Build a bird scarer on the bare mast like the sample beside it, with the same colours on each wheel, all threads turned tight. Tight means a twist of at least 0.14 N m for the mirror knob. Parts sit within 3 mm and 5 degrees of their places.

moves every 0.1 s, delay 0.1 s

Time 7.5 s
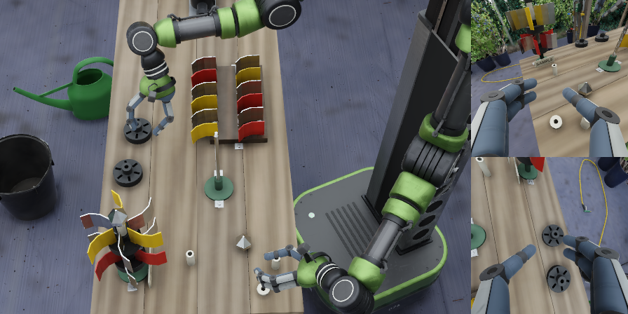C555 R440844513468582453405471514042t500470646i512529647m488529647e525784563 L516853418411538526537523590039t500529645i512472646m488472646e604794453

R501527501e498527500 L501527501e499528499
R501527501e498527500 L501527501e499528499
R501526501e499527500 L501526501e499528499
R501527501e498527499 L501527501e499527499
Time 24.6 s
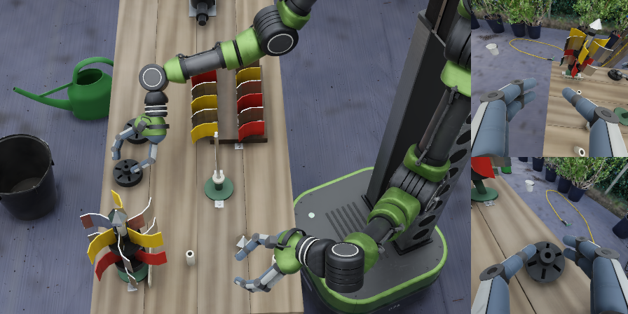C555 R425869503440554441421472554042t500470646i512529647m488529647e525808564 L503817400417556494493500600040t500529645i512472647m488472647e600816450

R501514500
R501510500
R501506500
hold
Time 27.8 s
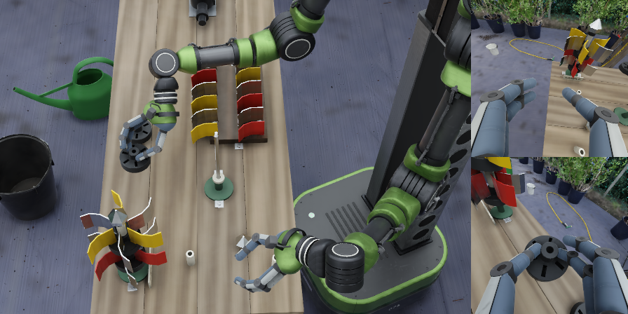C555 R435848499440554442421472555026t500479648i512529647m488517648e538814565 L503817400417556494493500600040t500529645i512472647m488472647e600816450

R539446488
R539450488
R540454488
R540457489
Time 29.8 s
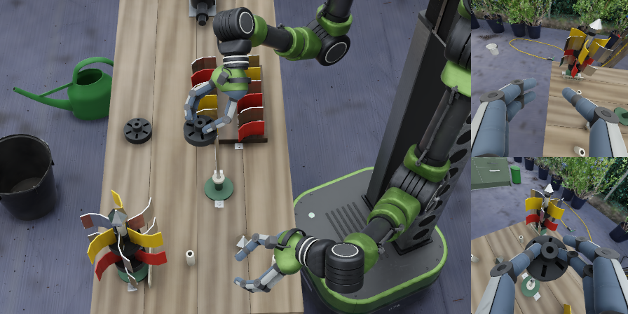C555 R479806488440555441421472554026t500479648i512529647m488517648e559820566 L503817400417556494493500600040t500529645i512472647m488472647e600816450

R525504511
R518508508
R511511505
R506514503
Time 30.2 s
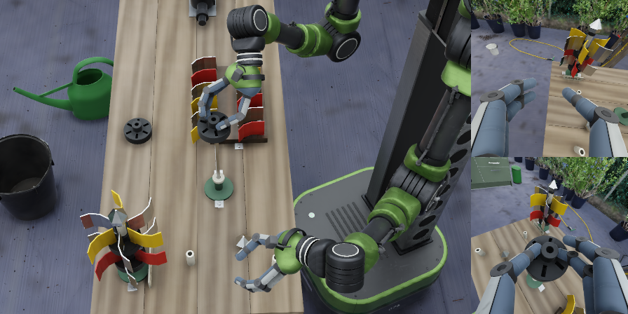C555 R487807491440554441421472554026t500479648i512529647m488517648e566821571 L503817400417556494493500600040t500529645i512472647m488472647e600816450

R503515502
R501517501
R501520501
R501528501
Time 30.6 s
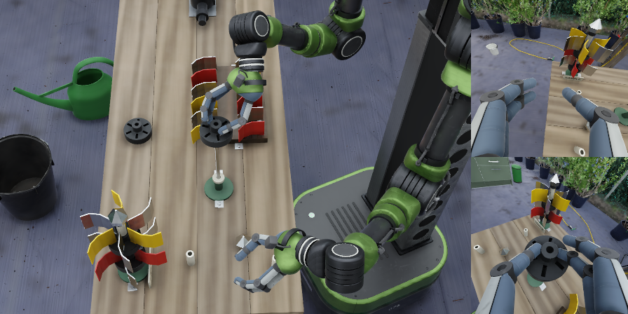C555 R488813492440555441421472554026t500479648i512529647m488517648e570821573 L503817400417556494493500600040t500529645i512472647m488472647e600816450

R501536501
R501542501
R501546501
R501548501
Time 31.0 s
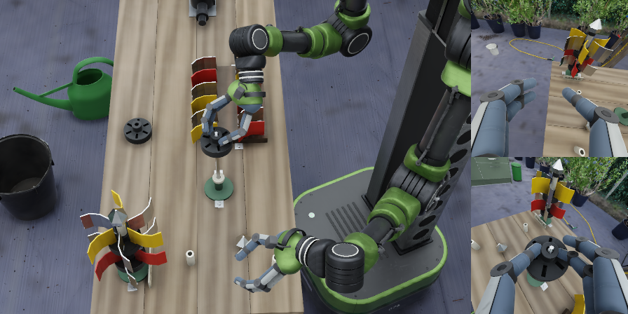C555 R488824492440555441421472554026t500480648i512529647m488517648e575821576 L503817400417556494493500600040t500529645i512472647m488472647e600816450

R501549501
R501549501
R501549502
R501547501
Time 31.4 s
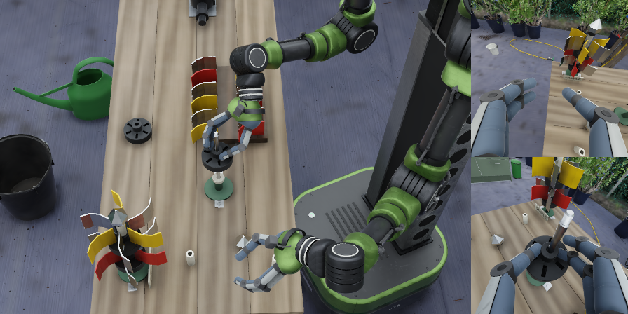C555 R488841492440554441421472554026t500480648i512529647m488517648e579821578 L503817400417556494493500600040t500529645i512472647m488472647e600816450

R501544501
R502538501
R502530501
R501520501
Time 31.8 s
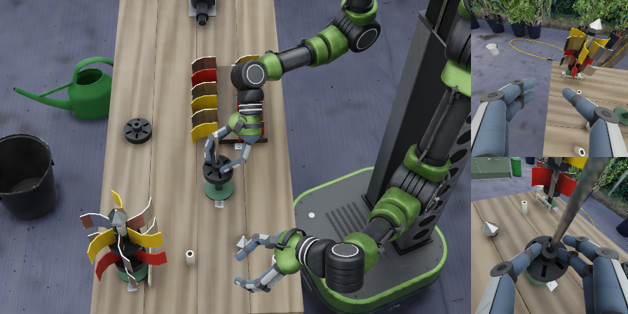C555 R488855492440554441421472554026t500480648i512529647m488517648e581821579 L503817400417556494493500600040t500529645i512472647m488472647e600816450

R501512501
hold
hold
hold
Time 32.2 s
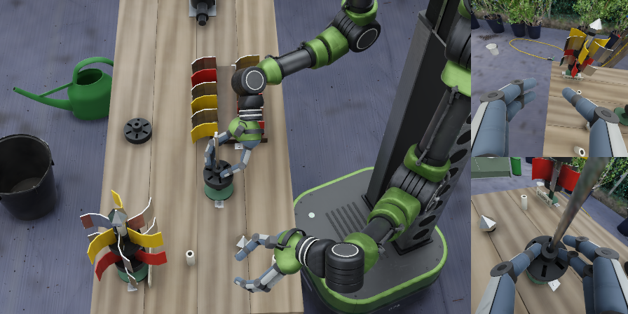C555 R488859492440554441421472554026t500480648i512529647m488517648e581821579 L503817400417556494493500600040t500529645i512472647m488472647e600816450

hold
R501500501t500503499m500496499
Rt500501500m500499500
R503497504t500498500i500502500m500502500
R506494507t500497500i500503500m500503500
R512489512t500496499i500505500m500504499
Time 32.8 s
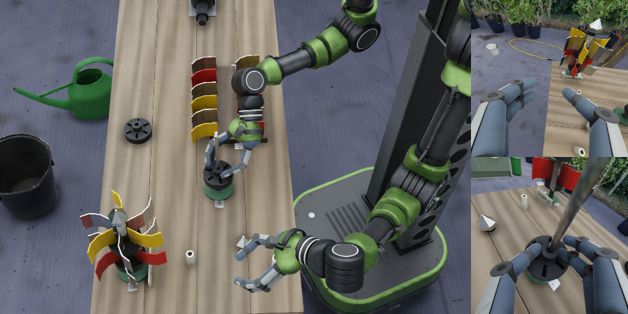C555 R488859492440555441421472554028t500479648i512529647m488518648e581821580 L503817400417556494493500600040t500529645i512472647m488472647e600816450

R519486514500501500500t500490499i500508500m500510499
R527485511501503500500t500493498i500504500m500508499
R532486502501505500500t500497498i500501500m500505499
R532490487501507501500i500496500m500501499
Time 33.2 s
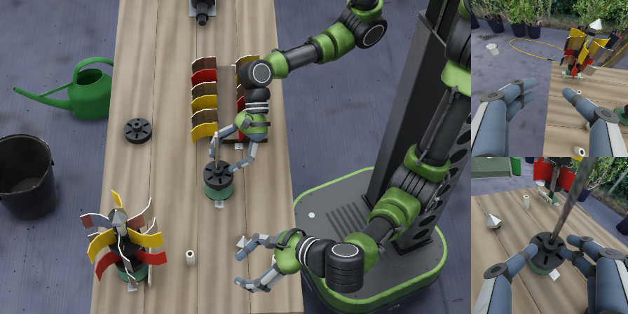C555 R492856495440555442421472554040t500472647i512535647m488524648e586820583 L503817400417556494493500600040t500529645i512472647m488472647e600816450

R529495472501508501500t500502500i500494500
R519500458500509501500t500501500i500493500m500499500
R508505450500508501500t500501500i500493500
R496508445500507501500
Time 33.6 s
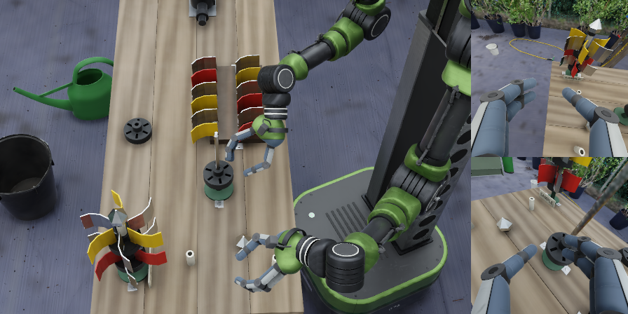C555 R502853489435555448427470561040t500472646i512531647m488527647e587819589 L503817400417556494493500600040t500529645i512472647m488472647e600816450

R487510444500506500500
R479510444500505500500i500499500
R473511445500505500500
R468511446500504501500
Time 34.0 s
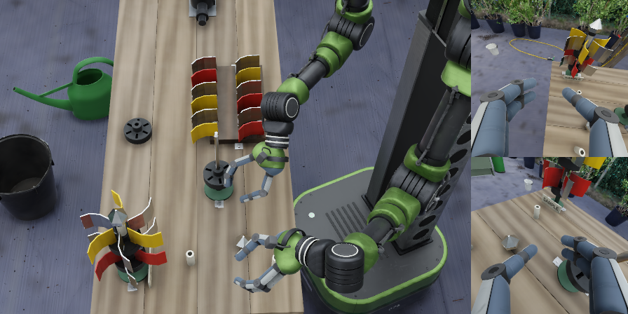C555 R499857471430555454432469567037t500472646i512526647m488526647e576821578 L503817400417556494493500600040t500529645i512472647m488472647e600816450

R464512447501504501500
R461512450501504500500
R460511452500503500500
R460510457500503500500
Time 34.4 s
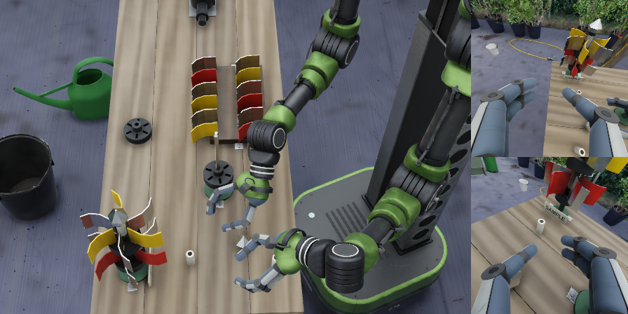C555 R487861453428555458436468570037t500472646i512526647m488526647e564820561 L503817400417556494493500600040t500529645i512472647m488472647e600816450

R463509462500503500500
R470506471
R479504480
R488502489
